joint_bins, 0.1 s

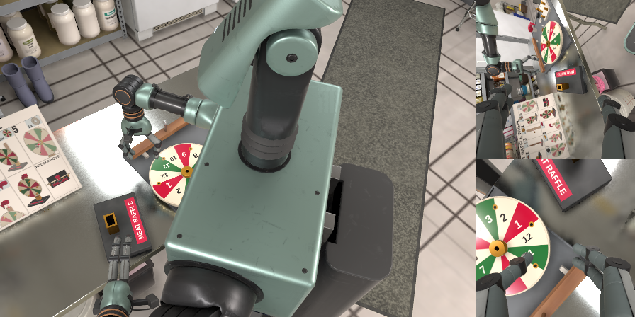R joints 11 21 78 32 -97 -13, 444 -342 104, -11 20 -97, 98 18 -8, 61, tips 0 -44 146, 12 34 147, -12 34 147. L joints -34 1 132 53 -78 -72, 298 58 247, 28 -77 -57, -19 54 -82, 126, tips 0 75 145, 12 -74 147, -12 -74 147. Torso joints 931. Base. Camera 40 304 1127, 8 -58 -81, -97 -25 8

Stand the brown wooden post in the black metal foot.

127 136 126 133 133 137 104 128 127 128 128 128 128 128 128 128 128 128 128 128 128 128 255 128 128 128 128 128 128 128 128 128 128 128 128 128
